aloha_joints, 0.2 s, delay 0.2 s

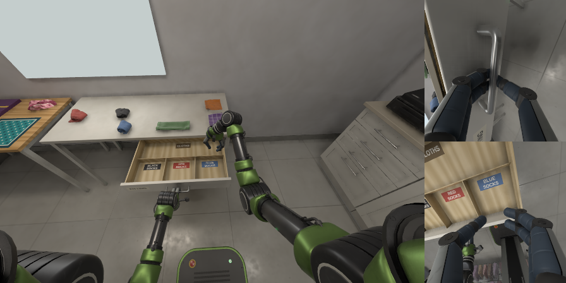R joints -11 32 85 39 -96 124, 643 -38 941, 1 5 -100, -20 -98 -5, 30, tips 0 -24 146, 12 23 147, -12 23 147. L joints -6 -13 100 -1 -78 6, 490 194 704, 74 1 -67, -67 0 -74, 0, tips 0 0 143, 12 -3 145, -12 -3 144. Torso joints 597. Base. Head -3 49. Camera 114 -3 1600, 66 -3 -75, -5 -100 0
[-0.100, -0.235, 1.745, -0.018, -1.366, 0.109, 0.00, 0.000, 0.000, 0.143, 0.012, -0.003, 0.145, -0.012, -0.003, 0.144, -0.186, 0.556, 1.488, 0.688, -1.676, 2.160, 0.24, 0.000, -0.024, 0.146, 0.012, 0.023, 0.147, -0.012, 0.023, 0.147, 0.597, 0.000, 0.000, 0.000, -0.049, 0.849]

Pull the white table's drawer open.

[-0.102, -0.254, 1.767, -0.017, -1.377, 0.111, 0.00, 0.000, -0.019, 0.130, 0.012, 0.010, 0.137, -0.012, 0.010, 0.137, -0.186, 0.555, 1.490, 0.688, -1.676, 2.160, 0.24, 0.000, -0.024, 0.146, 0.012, 0.023, 0.146, -0.012, 0.024, 0.146, 0.597, 0.000, 0.000, 0.000, -0.051, 0.851]
